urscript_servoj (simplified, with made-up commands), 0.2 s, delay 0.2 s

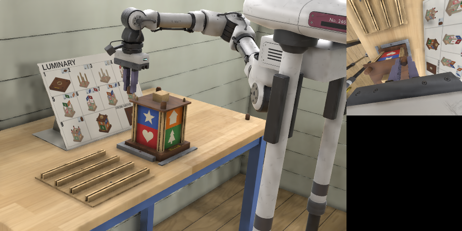R joints 37 110 -81 107 -68 91 -25, 674 159 1056, 1 1 -100, 99 12 1, 18. Torso joints 644. Base. Camera -470 1175 1509, 64 -69 -33, -71 -70 7
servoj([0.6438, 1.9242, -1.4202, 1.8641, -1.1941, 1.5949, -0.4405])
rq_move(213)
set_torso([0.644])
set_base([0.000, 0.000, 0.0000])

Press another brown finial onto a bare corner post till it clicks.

servoj([0.7435, 1.9171, -1.3887, 1.9303, -1.1831, 1.6048, -0.4686])
rq_move(255)
set_base([0.000, 0.000, -0.0001])
